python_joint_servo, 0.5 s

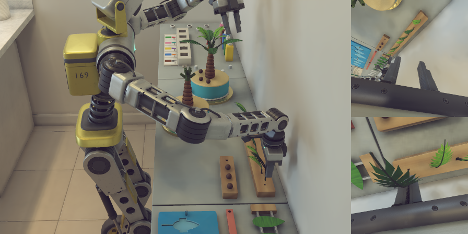R joints 75 45 -88 68 -97 78 -151, 532 -326 79, 0 0 -100, 9 100 0, 4. L joints 86 40 -50 89 -83 101 -18, 493 153 394, 16 -45 -88, 94 34 0, 37. Torso joints 453. Base. Camera 135 -1393 1001, 7 84 -54, 100 -9 -1
right.servo_j([1.310, 0.793, -1.538, 1.194, -1.686, 1.356, -2.641])
right.gripper.move(0.004)
left.servo_j([1.502, 0.692, -0.868, 1.561, -1.457, 1.761, -0.322])
left.gripper.move(0.037)
torso.move(0.453)
base.move(0.000, 0.000, 0.000)

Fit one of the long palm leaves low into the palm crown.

right.servo_j([1.349, 0.858, -1.531, 1.381, -1.715, 1.366, -2.628])
right.gripper.move(0.006)
